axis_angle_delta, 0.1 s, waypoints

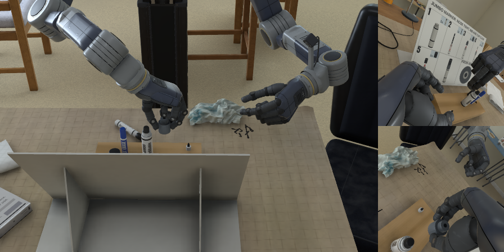R 559 34 1017, 1 0 -100, -31 95 0, 20, tips 15 28 124, 23 62 125, 6 64 125, -10 42 56, -22 42 51. L 507 225 1029, -12 -94 -31, -99 13 0, 22, tips 15 -21 124, 15 -72 126, 6 -44 74, -10 -40 66, -21 -39 60. Base. Camera 1465 98 1691, -80 -1 -60, 0 100 -1

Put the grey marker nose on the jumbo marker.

right position: -1.3 -3.8 1.5; rotation: 0.00 0.00 1.00 13.8; gripper: 0.4; thumb: 0.1 2.0 -0.6; index: -0.1 -0.9 -0.3; middle: 0.0 -1.1 -0.4; ring: 0.0 0.1 0.0; little: 0.1 -0.1 0.0
left position: 0.1 -0.4 -0.1; rotation: 0.97 0.07 0.25 0.8; gripper: 2.2; thumb: 0.0 0.0 0.0; index: 0.0 0.0 0.0; middle: 0.0 0.0 0.0; ring: 0.0 0.0 -0.1; little: 0.0 0.0 0.0
base: 0.1 0.0 0.1
